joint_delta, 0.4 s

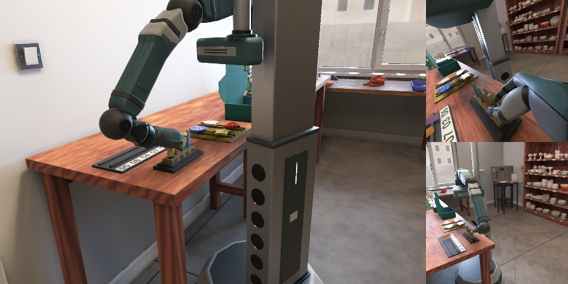R joints -100 90 50 98 -109, 27 393 72, 66 -47 -58, -63 -77 -9, 4, tips 15 33 124, 16 60 125, 6 44 71. Torso joints 858. Base. Camera -747 885 384, 72 -62 -32, -66 -75 -3

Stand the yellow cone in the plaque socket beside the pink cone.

R499515482504493496t500502499i501499500m500500500 B500500500
